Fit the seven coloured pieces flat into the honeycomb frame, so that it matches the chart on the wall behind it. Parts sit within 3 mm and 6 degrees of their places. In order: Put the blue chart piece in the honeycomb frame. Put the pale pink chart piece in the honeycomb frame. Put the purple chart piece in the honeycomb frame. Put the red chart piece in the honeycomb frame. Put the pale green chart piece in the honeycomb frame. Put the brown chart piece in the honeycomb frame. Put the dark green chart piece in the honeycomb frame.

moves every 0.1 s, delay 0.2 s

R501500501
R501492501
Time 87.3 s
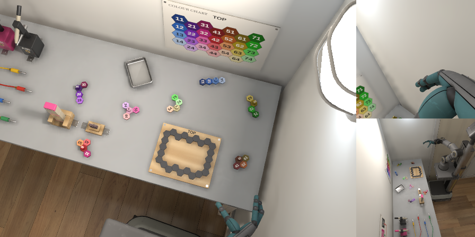C573 R545751272485538591599501516080t513490603i518589604m503590605e449726228

R501479501
R501466501
R501459500
R501467500
R501481501
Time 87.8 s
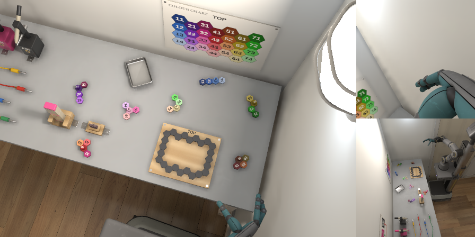C573 R545741272485538591599501516080t513490603i518589604m503590605e448726228

R501494501
hold
hold
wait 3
R502500502
hold
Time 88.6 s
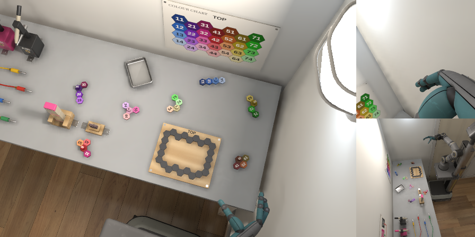C573 R545736272485538591599501516080t513490603i518589604m503590605e448726228

hold
hold
hold
B502505502
B508517508
B514531516
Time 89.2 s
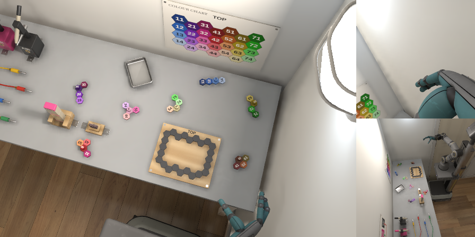C573 R545736272485537592599501516080t513490603i518589604m503590605e448726228

B518540521
R498500502 B518541521
B515533516
B508518509
hold
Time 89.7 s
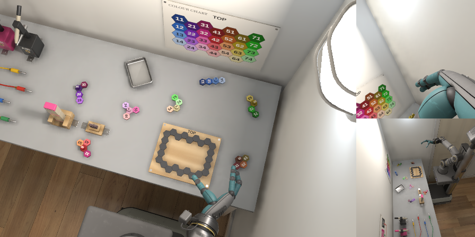C573 R525736291479538590598501522080t513490603i518589604m503590605e432726240

hold
hold
hold
hold
hold
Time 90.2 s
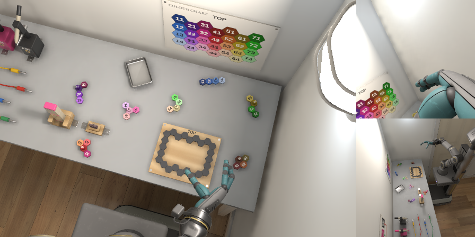C573 R524737291479538590597501522080t513490603i518589604m503590605e431726240

hold
Rm500498500
Ri498500500m500483498
Ri496500500m500460486
Ri496500500m501453466
Ri497500500m502467462
Rm502486472
hold
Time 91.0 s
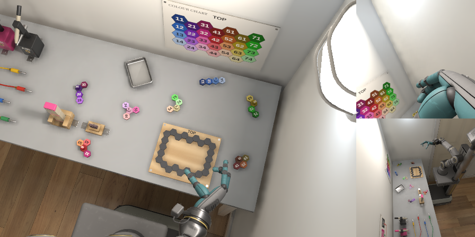C573 R524737291479538590597501522064t513490603i514589604m504543582e431726240

hold
R497500512t500501500i500499500
R493500524499499500500t500506501i500494501
R493500540496498499500t500511501i500489501e499501506
R498499551494496498500t500515501i500485501e508495509
